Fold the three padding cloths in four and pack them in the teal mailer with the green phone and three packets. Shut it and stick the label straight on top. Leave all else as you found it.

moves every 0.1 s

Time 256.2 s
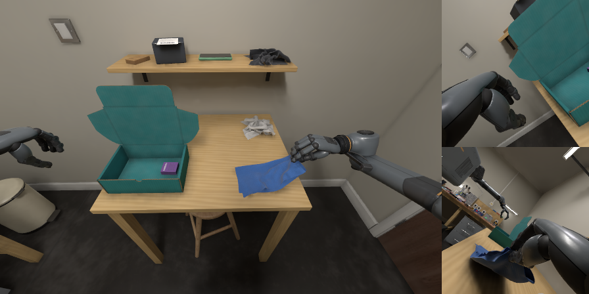C542 R566607349429570499430429500000t517541624i524555626m506551626r487548621e618572269 L380586330499597526501526403032t517477624i526429624m506429624r485429621e382544204 E500542

R482468500501500493500
R480468500500500493500
R479468500500500492500
R478469500500501492500
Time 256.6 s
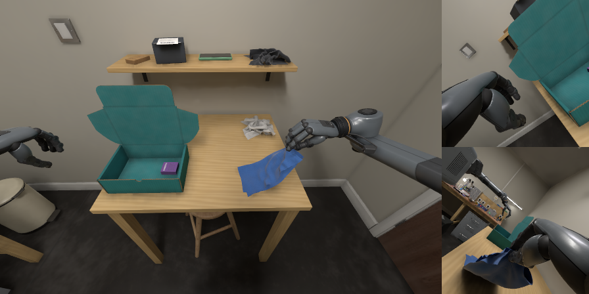C542 R557592349439579499421439499000t517541624i524555626m506551626r487548621e620563269 L380585330499597526501526403032t517477624i526429624m506429624r485429621e382544204 E500542

R476470500500501492500
R475471500500500492500
R474473500500500493500
R472475500500500493500
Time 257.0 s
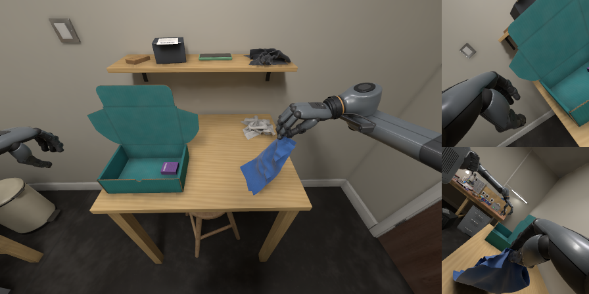C542 R547580349449586500414449500000t517541624i524555626m506551626r487548621e619556271 L380585330499597526501526403032t517477624i526429624m506429624r485429621e382544204 E500542

R471477500500500493500
R471478500500500493500
R472479500500500493500
R473479500500500493500
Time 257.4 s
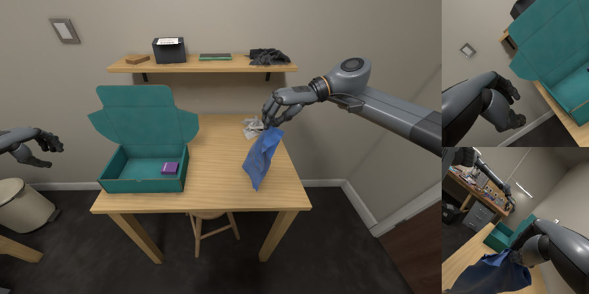C542 R534570349459591499409459499000t517541624i524555626m506551626r487548621e615551278 L380585330499597526501526403032t517477624i526429624m506429624r485429621e382544204 E500542

R476480500501500493500
R478481500501500494500
R481483500500500495500
R482484500500500495500
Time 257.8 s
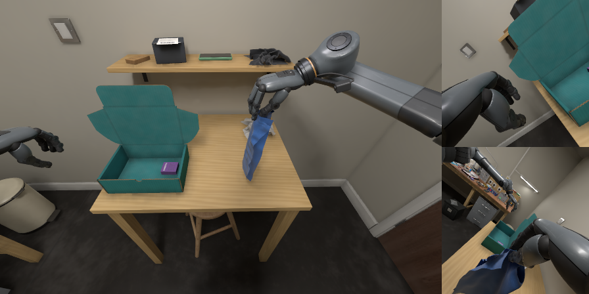C542 R525562349468595500405468499000t517541624i524555626m506551626r487548621e610546284 L380586330499597526501526403032t517477624i526429624m506429624r485429621e382544204 E500542

R484486500500500496500
R487488499500500496500
R492492499
R497496500
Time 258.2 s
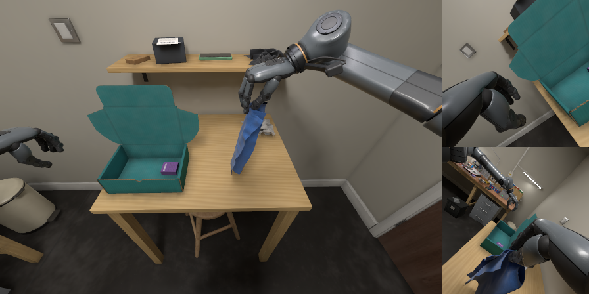C542 R519557349474596500404474499000t517541624i524555626m506551626r487548621e607542288 L380586330499597526501526403032t517477624i526429624m506429624r485429621e382544204 E500542

hold
hold
hold
hold
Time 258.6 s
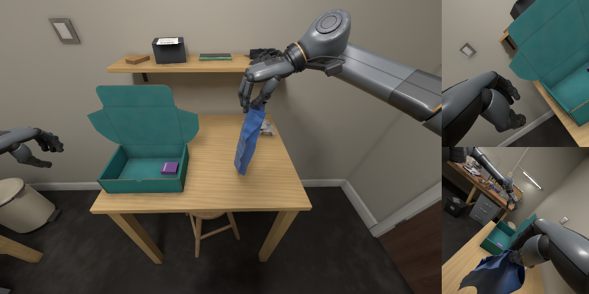C542 R519557349473596500404473499000t517541624i524555626m506551626r487548621e606542288 L380585330499597526501526403032t517477624i526429624m506429624r485429621e382544204 E500542

hold
hold
hold
hold
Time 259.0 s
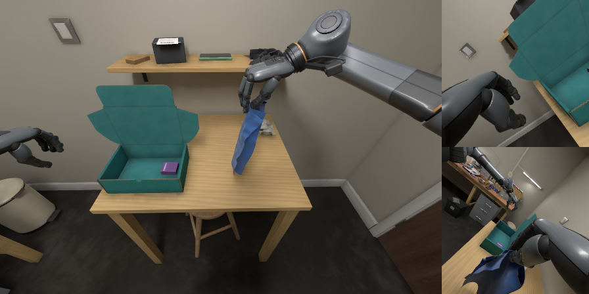C542 R519557349473596500404473499000t517541624i524555626m506551626r487548621e606542288 L380585330499597526501526403032t517477624i526429624m506429624r485429621e382544204 E500542

hold
hold
hold
hold
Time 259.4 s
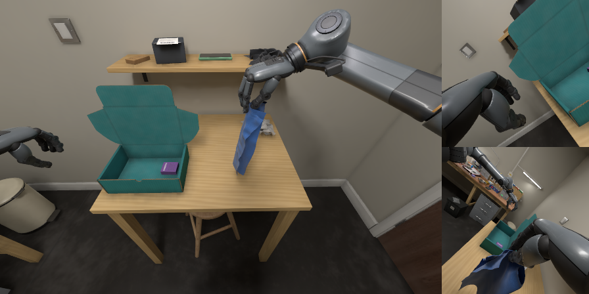C542 R519557349473596500404473499000t517541624i524555626m506551626r487548621e606542288 L380586330499597526501526403032t517477624i526429624m506429624r485429621e382544204 E500542

hold
hold
hold
hold
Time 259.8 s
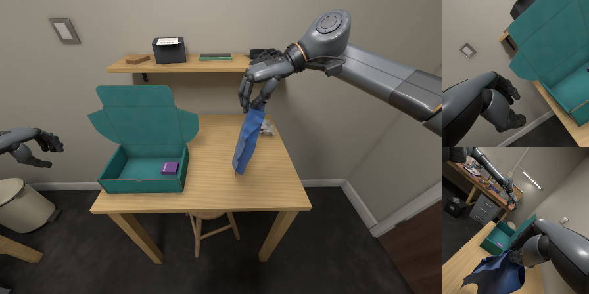C542 R519557349473596500404473499000t517541624i524555626m506551626r487548621e606542288 L380586330499597526501526403032t517477624i526429624m506429624r485429621e382544204 E500542

hold
hold
hold
R500493502500505500500
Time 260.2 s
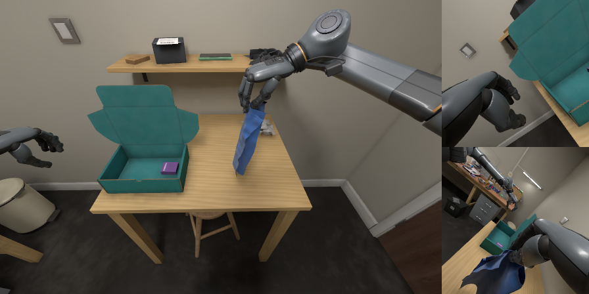C542 R519557349473596500404473499000t517541624i524555626m506551626r487548621e606542288 L380586330499597526501526403032t517477624i526429624m506429624r485429621e382544204 E500542

R500485503500510500500
R500482504500512500500
R500482504500512500500
R500483505500511500500
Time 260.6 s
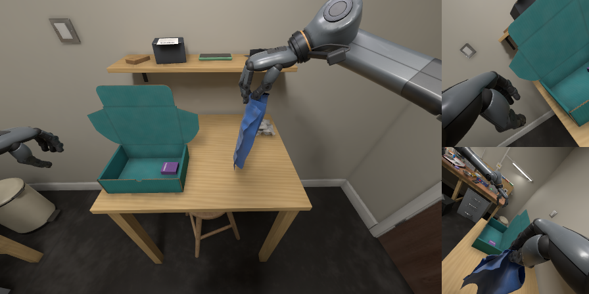C542 R519550351474596504405474515000t517541624i524555626m506551626r487548621e607538286 L380585330499597526501526403032t517477624i526429624m506429624r485429621e382544204 E500542

R500483505500511500500
R499483504500512500500
R499484503500511500500
R500490502501506500500
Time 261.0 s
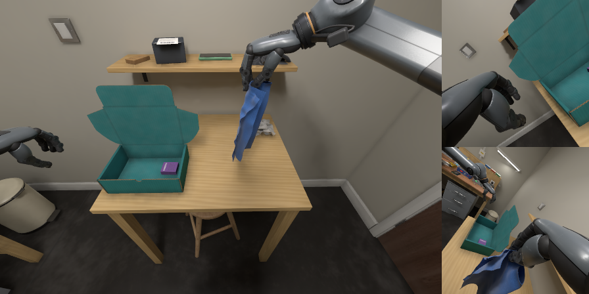C542 R519543353475597508408474531000t517541624i524555626m506551626r487548621e608533284 L380586330499597526501526403032t517477624i526429624m506429624r485429621e382544204 E500542

R500496501501502500500
hold
hold
hold
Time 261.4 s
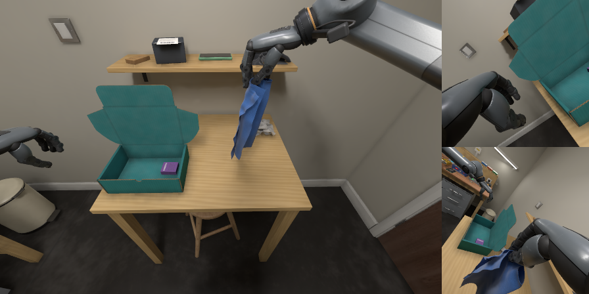C542 R519542354475596509409474532000t517541624i524555626m506550626r487548621e608533283 L380586330499597526501526403032t517477624i526429624m506429624r485429621e382544204 E500542

B500500508
B500500523
L499500499 B500500542
R497500500 B500500557
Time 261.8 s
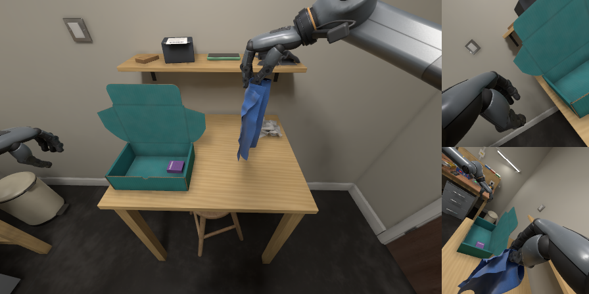C542 R519542354475596509409473532000t517541624i524555626m506551626r487548621e607533283 L380585330499597526501526403032t517477624i526429624m506429624r485429621e381544204 E500542

L497501498 B500500566
B500500568
B500500564
B500500556
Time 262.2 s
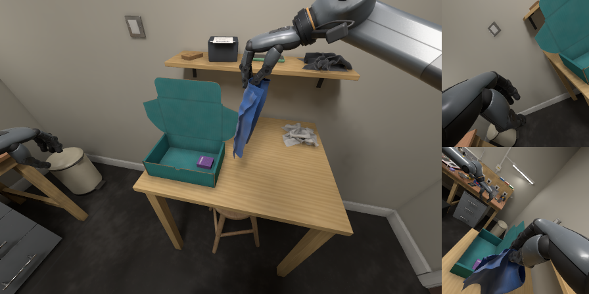C542 R519542354475596509409474532000t517541624i524555626m506551626r487548621e608533284 L380586330500597526501526403032t517477624i526429624m506429624r485429621e382544204 E500542

L501499500 B500500543
B500500527
R502499500 L502499501
hold
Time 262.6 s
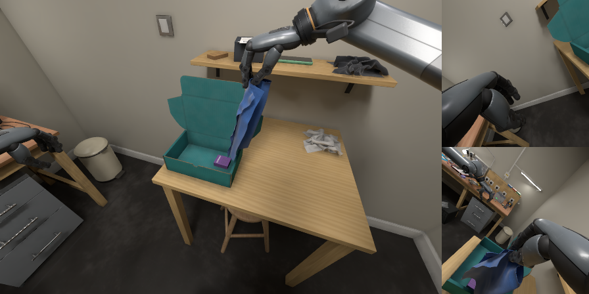C542 R519542354476597509409474532000t517541624i524555626m506551626r487548621e608533284 L380586330500597526501526403032t517477624i526429624m506429624r485429621e382544204 E500542

R503500500
L501500500
hold
hold
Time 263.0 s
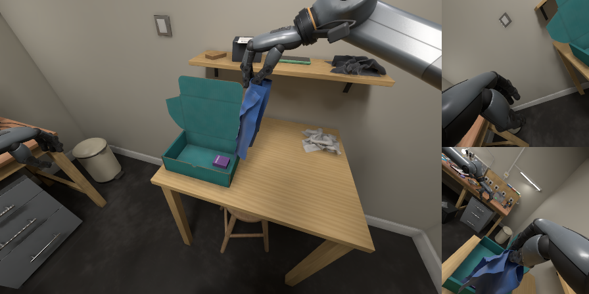C542 R519542354475596509409474532000t517541624i524555626m506551626r487548621e608533284 L380585330500597526501526403032t517477624i526429624m506429624r485429621e382544204 E500542

hold
hold
hold
hold
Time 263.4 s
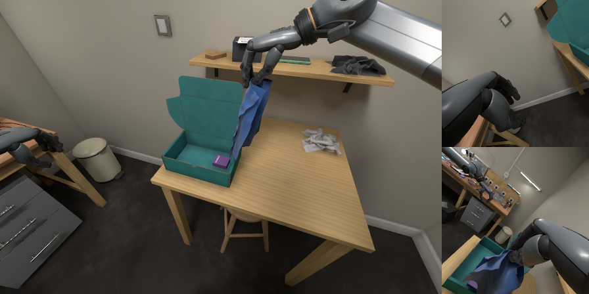C542 R519542354475596509409474532000t517541624i524555626m506551626r487548621e608533283 L380585330499597526501526403032t517477624i526429624m506429624r485429621e382544204 E500542

hold
hold
hold
hold
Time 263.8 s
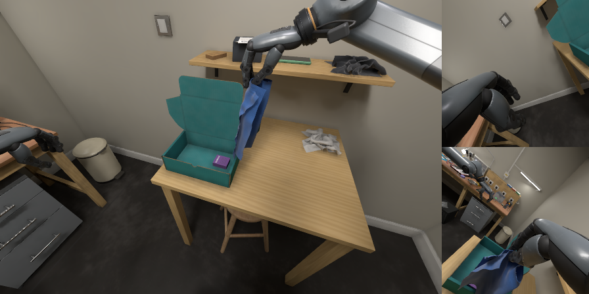C542 R519542354475596509409474532000t517541624i524555626m506551626r487548621e608533284 L380585330499597526501526403032t517477624i526429624m506429624r485429621e382544204 E500542

hold
hold
hold
hold
